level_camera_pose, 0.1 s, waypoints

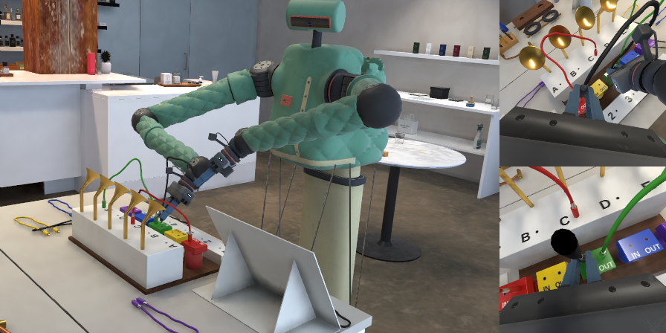R -261 642 1779, -56 74 -37, -54 1 84, 12. L -135 496 1700, -72 68 -15, 13 33 93, 13. Base. Camera 780, 2 25 97, 100 -6 0
R435661695444574463446501584012 L466624675428568485513533593013 B500500500

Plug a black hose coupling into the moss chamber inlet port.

R435661695444574463446501584000 L466624675429569485512533594000
